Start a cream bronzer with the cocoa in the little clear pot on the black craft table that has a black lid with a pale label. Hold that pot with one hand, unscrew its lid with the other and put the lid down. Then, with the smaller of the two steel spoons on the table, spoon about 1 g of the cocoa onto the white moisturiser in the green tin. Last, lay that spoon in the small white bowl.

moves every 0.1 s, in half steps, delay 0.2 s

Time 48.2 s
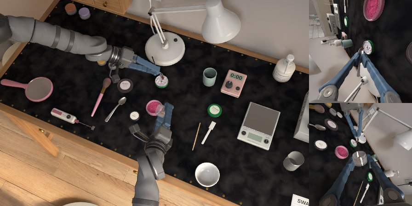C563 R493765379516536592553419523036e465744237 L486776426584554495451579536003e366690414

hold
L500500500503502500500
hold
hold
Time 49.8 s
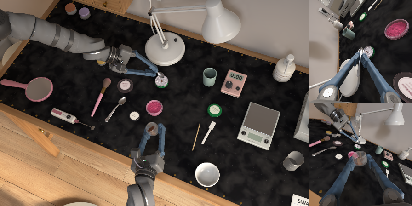C563 R483765360514524596591459497036e449756218 L483776426584555494450571449003e368686414

R473500449518508548500e459508448 L493496483400434508500
R482500468512504532500e475504466 L493494480422448508500
R491500481 L497492476444464509500
L501492465469482514500
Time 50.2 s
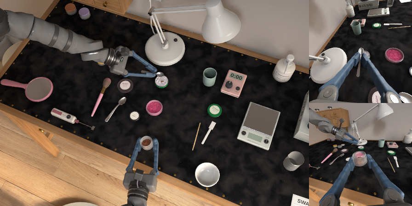C563 R477765349513516598599492488036e440759207 L482776424584555495477525406003e367684414

L509490452486494518500
L520486435496502520500
L526486421500504521500
L537482406502504517500
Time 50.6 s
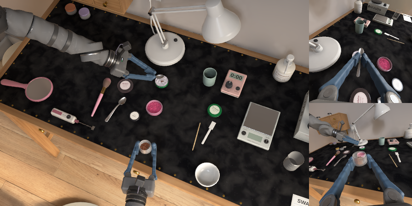C563 R476765347513514598599500487036e439759204 L482774418580559493491501400003e369679414

L543480395500504516500
L547480387501504513500
L550476384502504511500
L554476380501504510500e555512478
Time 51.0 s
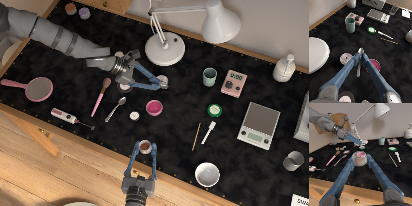C563 R476765347513514598599500487036e439759204 L487772406575566492489500401003e371680413

L554478380501504510500e570498470
L553480381502504511500
L551482383501504513500
L550484387502504514500
